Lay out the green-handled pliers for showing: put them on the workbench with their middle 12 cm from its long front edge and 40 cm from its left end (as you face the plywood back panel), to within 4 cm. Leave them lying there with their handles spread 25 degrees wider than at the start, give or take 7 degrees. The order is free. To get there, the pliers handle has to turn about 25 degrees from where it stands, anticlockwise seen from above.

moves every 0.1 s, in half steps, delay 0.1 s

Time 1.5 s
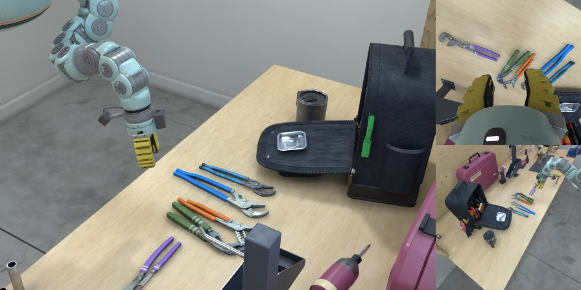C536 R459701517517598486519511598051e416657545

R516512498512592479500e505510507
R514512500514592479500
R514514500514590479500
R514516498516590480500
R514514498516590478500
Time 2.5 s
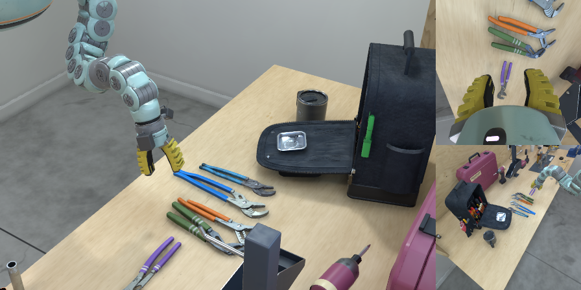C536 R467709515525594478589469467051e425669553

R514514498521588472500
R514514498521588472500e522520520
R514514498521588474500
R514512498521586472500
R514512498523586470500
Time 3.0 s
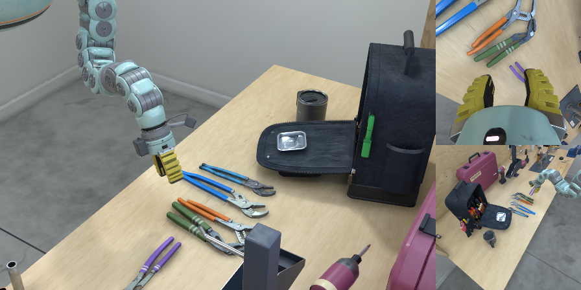C536 R471712515528592474526466410051e432675559

R514516498524586468500
R516516498524586468500
R520522498522582468500
R530532497520576466500
R533532495513562469500
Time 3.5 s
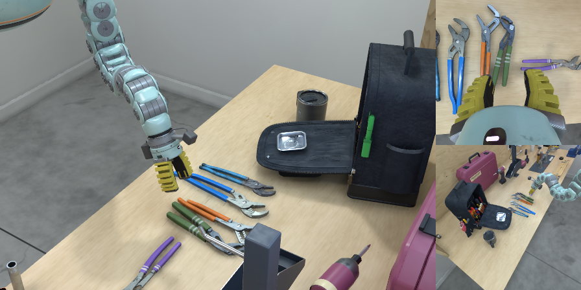C536 R476718514534589469447491416051e442678567

R526526497507542477500
R516514498502522486500
R506506501
hold
hold
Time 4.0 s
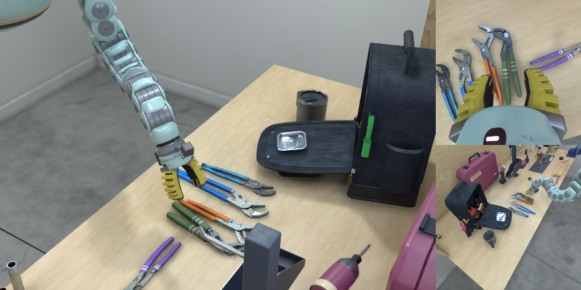C536 R480722513537586464431500428051e445679569

hold
R500506500
R500520500e500518500
R500536500e500536500
R498544500e500544500
R500538500e500542500
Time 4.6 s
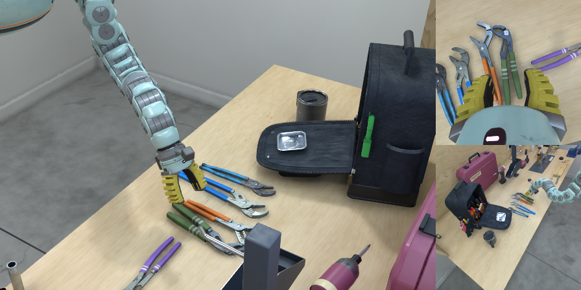C536 R480728513537586464431500428051e445685569

R500526500e500530502
hold
hold
hold
hold
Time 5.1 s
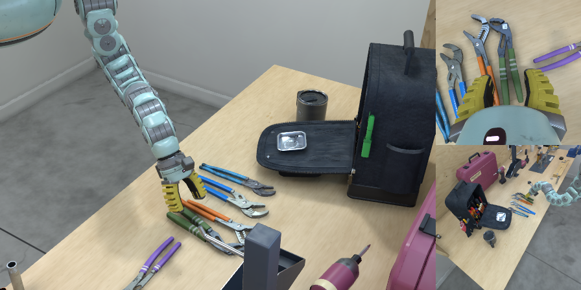C536 R480732513537586464431500428051e445689569

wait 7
R504506496
R511514491
R518524482
R525532475500500498500
R521536476
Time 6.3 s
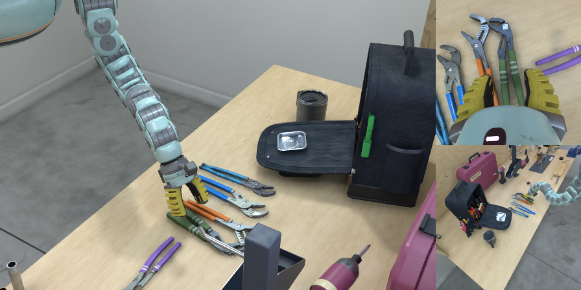C536 R483736510537586465431500428051e447689565

R511534487
R505526494
R500520498
R495512493
R489508489
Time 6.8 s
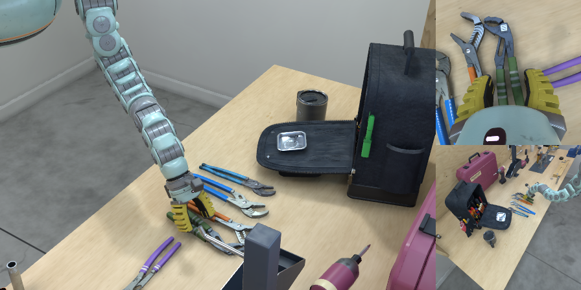C536 R485744507538586465431500428051e447690561

R491508491
R494512497
R494516499
R492518497
hold
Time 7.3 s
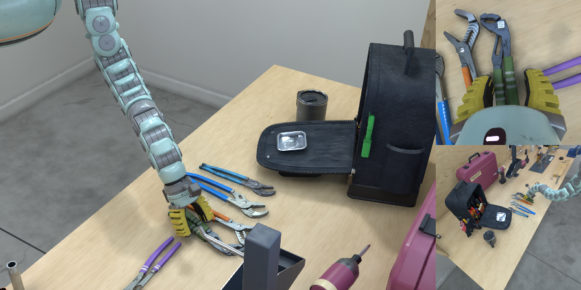C536 R484746506538586465431501428051e446690559

hold
R500502500500500500460
R500502500500500500460
R500502500500500500460
hold
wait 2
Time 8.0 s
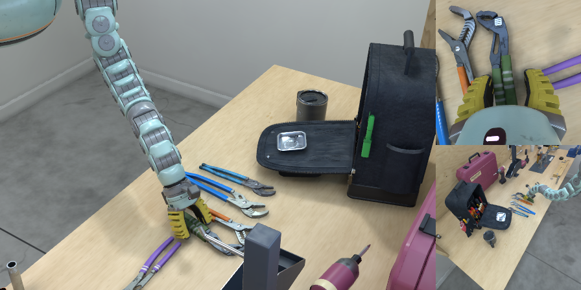C536 R484747506538586465431500428051e446691560

hold
hold
R502502500500500500460
R502504500500500500490
R502504500500500500490
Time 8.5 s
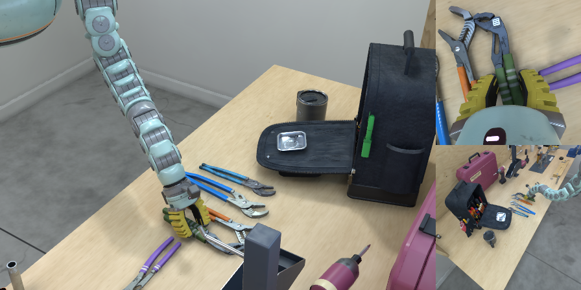C536 R484747506537586464431500428034e446691560

R502504500500500500490
R502504500500500500490
R502504500500500500490
R502504500500500500490
R502504500500500500490
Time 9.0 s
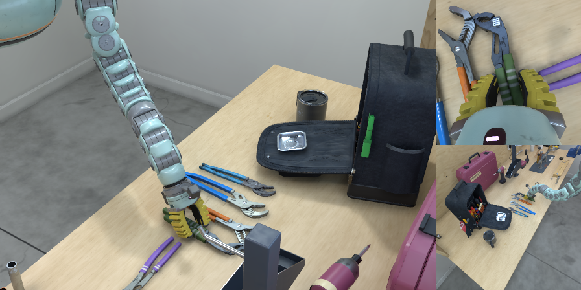C536 R484747506537586464431500428034e446690560

R502504500500500500490
R502504500500500500490
R502504500500500500490
hold
hold
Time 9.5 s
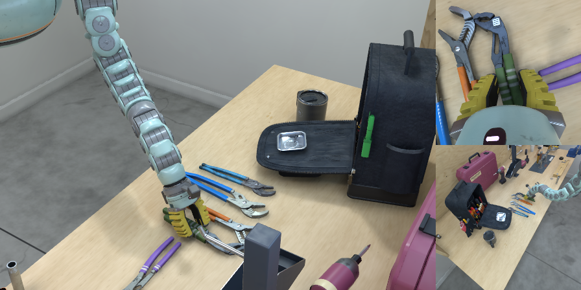C536 R484746506537586464431500428033e446690560

R502492500
R502476502
R508446505498496498490
R513424513498490498490
R526428539500480500490
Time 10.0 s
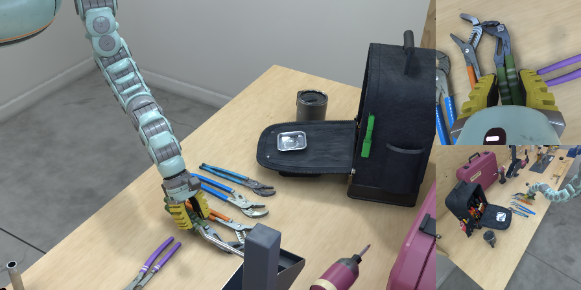C536 R484737508538586466433500426032e447689563

R540442563500470500500
R546456575500462498500
R544464577500462498500
R544470579500462500500
R544474581498462500500
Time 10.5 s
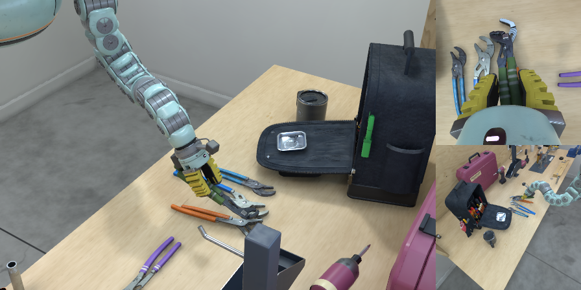C536 R495726527547586479459500409032e450686573

R543482585500462498500
R543490587500462498500
R541492589500462500500
R538496591500462500500
R538496591500462498500
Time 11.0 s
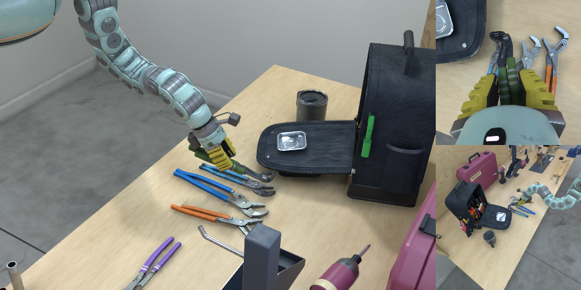C536 R506724550551586496493499400032e453685583

R538498597502462498500e507502527
R534498596502462500490
R529504588500464500481
R518502554500478500500
hold
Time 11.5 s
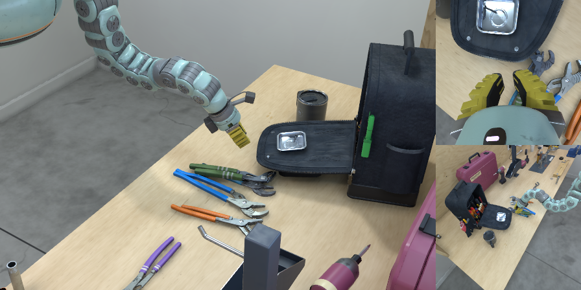C536 R514724572550586512524500403013e455685590

R500500498
R500500500500500500500
R500500502500500500540
R494500497500504500540
R487502491500510500540
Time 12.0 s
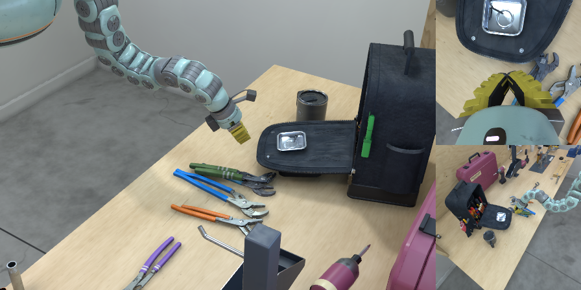C536 R514723572550586512523500403000e455685590

R476504483500518502540
R466506476500524502540
R461508472500528500540
R459508469500532500540
R459508469500532502539
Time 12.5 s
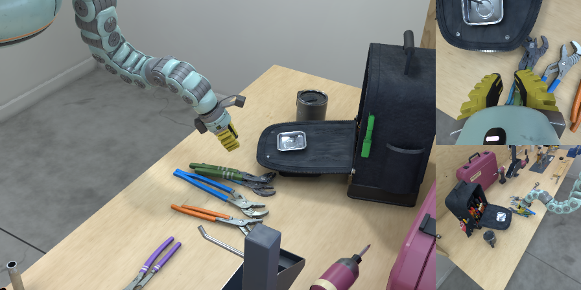C536 R505725566551586500500500400031e449686594

R461508472500530502500
R466508476500524502500
R476504483500518502500
R489500489500510500500
R496500498500504500500
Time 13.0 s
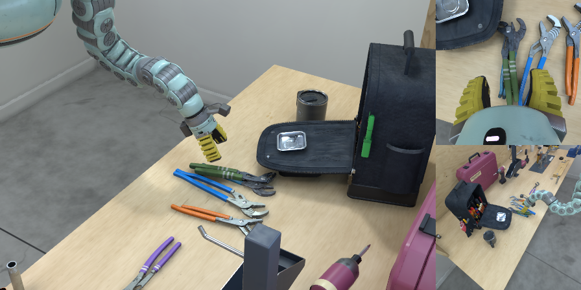C536 R497726561549587490481500402063e445687596

hold
R500500500
R500500500500500500481
R504506500
R510516499
R519528496500504500500
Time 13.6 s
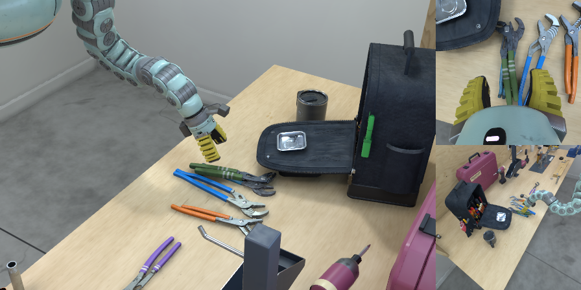C536 R497727561549587490480500402063e445687596

R525536497
R524542499500504500500
R521540496500504500500
R514538500500504500500
R506534501
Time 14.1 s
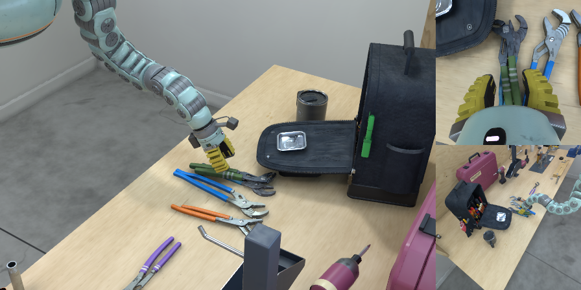C536 R504737560548587489477500403046e449690594

R500530500
R498524500
R500514500
R502504498
hold
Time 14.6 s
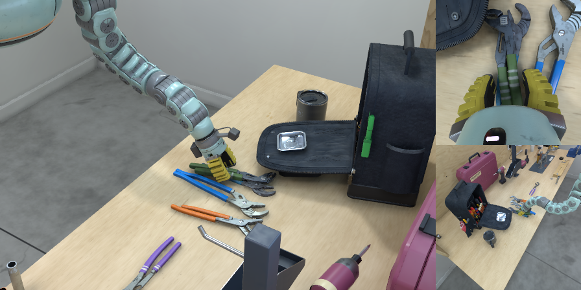C536 R504744560548587488476500403046e449691593

R500500500500500500460
R500500500500500500460
R500500500500500500460
hold
R500500500500500500460
R500500500500500500463
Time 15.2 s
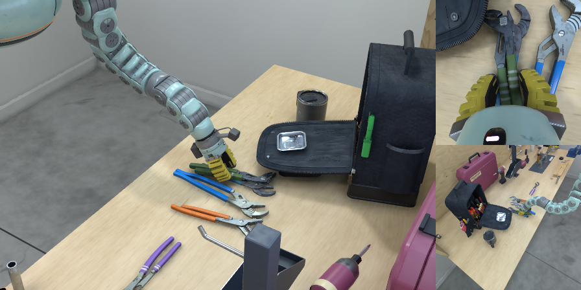C536 R504744560548587488476500403034e449691593

hold
hold
hold
hold
hold
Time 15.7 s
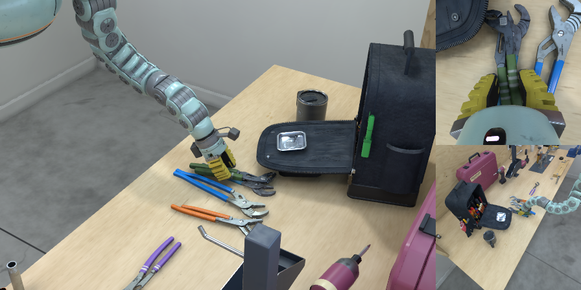C536 R504743560548587488476500403032e449691593

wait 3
R500492500e496502498
R496484502e492498501
R478480502
R455484503
R441490504
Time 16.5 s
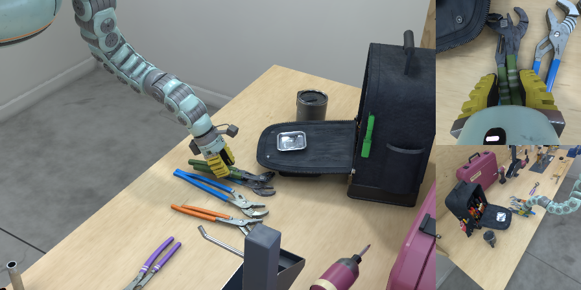C536 R500740560548587488476500403031e445691595

R443484502
R462464502
R480448502
R496448498
R498468500
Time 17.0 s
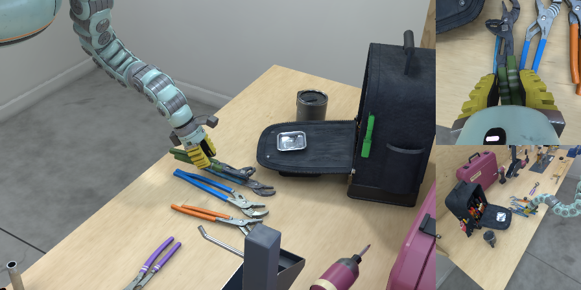C536 R490732561548587488476500403031e439688599

R500486502
R500494500
hold
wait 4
R502496498
hold
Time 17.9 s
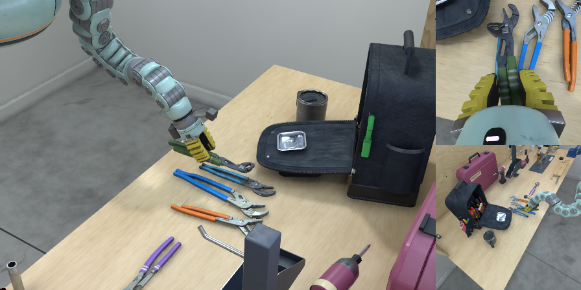C536 R489729561548587488476500403031e439688599

hold
hold
R497498506500492500500
R497496512500482500500
R494494517498472500500
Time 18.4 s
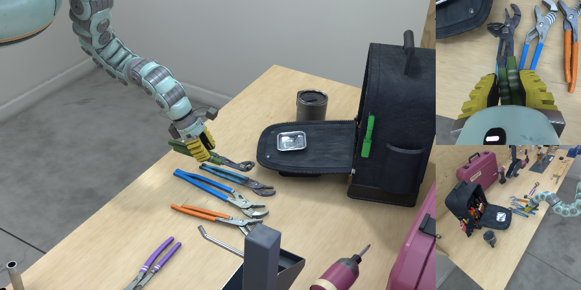C536 R489729562548587492482500402031e438688598

R493494523498466500500e482508484
R493496527500462500500
R497496530502462500500
R503496532502462498500
R504496535500462500500
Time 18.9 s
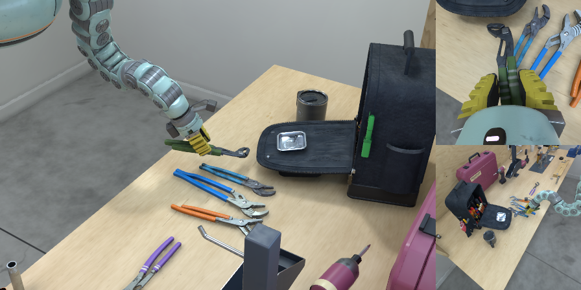C536 R488728569549587508516500401031e435689594

R508496537500462500500
R514496542500462500500
R519498548500464498500
R528496555500466498500
R540496561500466498500
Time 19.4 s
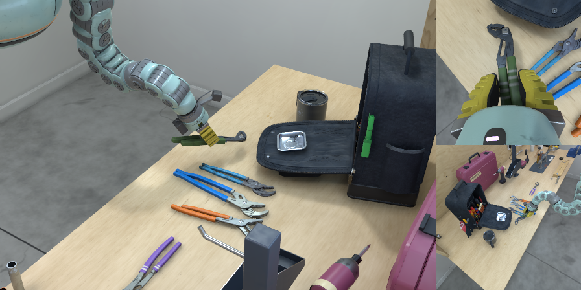C536 R492728582544587525549500413031e438689593

R549498566500468498500
R551502570502472500500
R553502570502476500500
R555504566500480498500
R557506567500482498500
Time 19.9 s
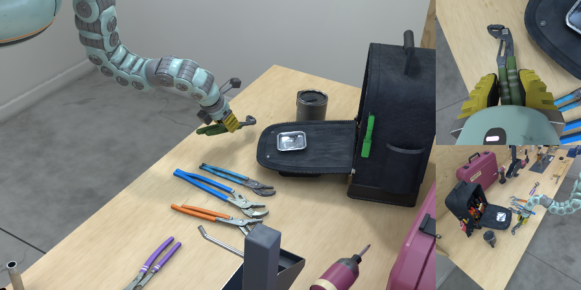C536 R507729600536586535570500428031e450688596

R558510563500486500500
R560508561500490498500
R558510561502492498500
R558512557502494498500
R548522543500496498500
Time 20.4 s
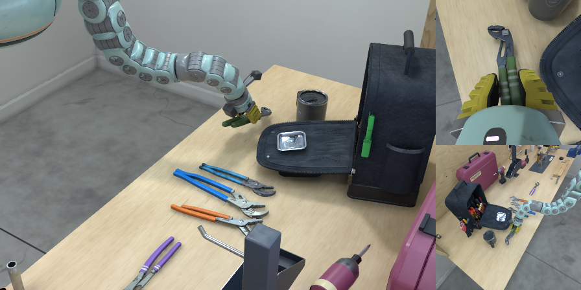C536 R523733617533586540577500436031e465685600

R531532529500498500500
R515536514
R504536500
R500534496
R498530496
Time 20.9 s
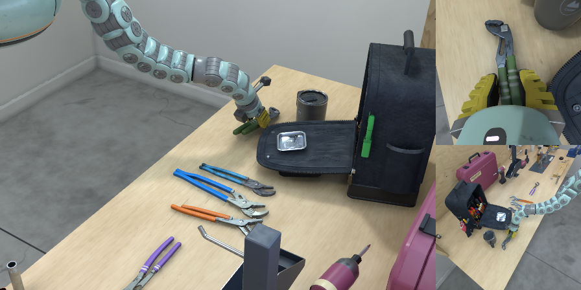C536 R527743621532586541578500438031e471685598

R500522496
R498516496
R498512496
hold
hold
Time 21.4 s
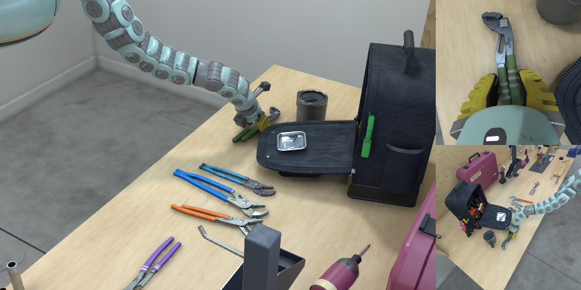C536 R527745621532585541578500438032e472686597

R498514496498500500528
hold
hold
hold
R496504500
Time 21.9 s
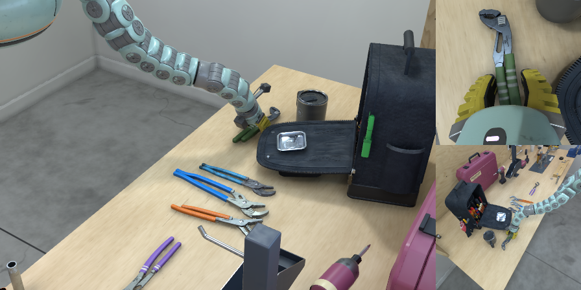C536 R528747620533585540578499438049e473686597

hold
R498496502500500500531
R498484502
R491474511500498500500
R477474530500492500500
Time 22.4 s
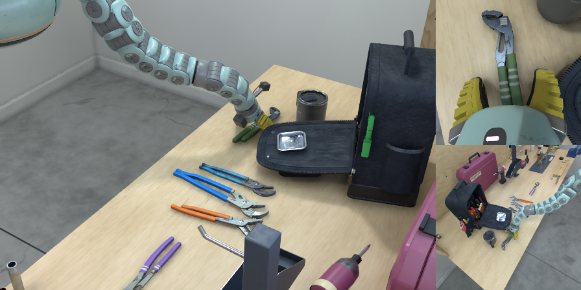C536 R526744621532586540578500438078e471686599

R459482548500486500500
R454494555500482500500
R458510550500484502500
R479520528500492500500
R495522508
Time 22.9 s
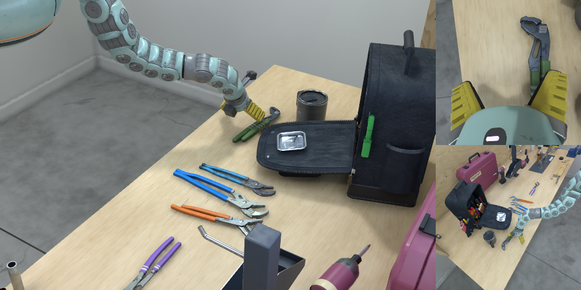C536 R517744633527586544585500448087e463688606

R498522500
R498514502
R495508508500506500500
R492506517502512500500
R487504527502518502500
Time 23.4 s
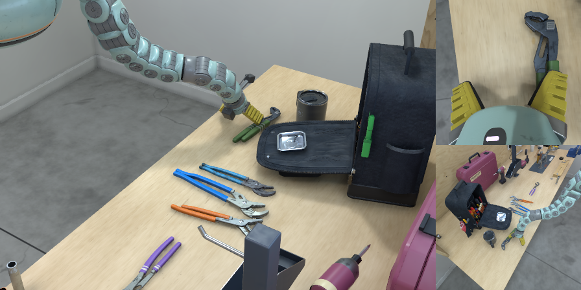C536 R516746634530585543583499444087e462689608

R484504536502522502500
R483504542502526502500
R486504541502526502500
R488506535502522502500
R493504527502514502500
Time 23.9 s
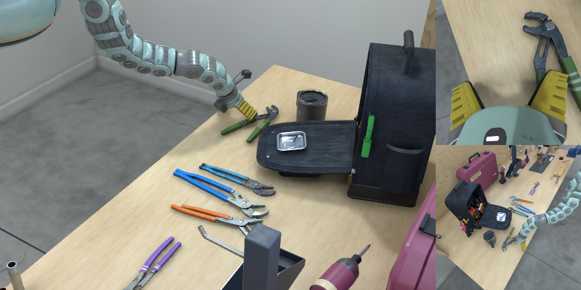C536 R514746643539585535569499427087e456689617

R494504515502506502500
R495504506
hold
hold
R496494502
R496480502
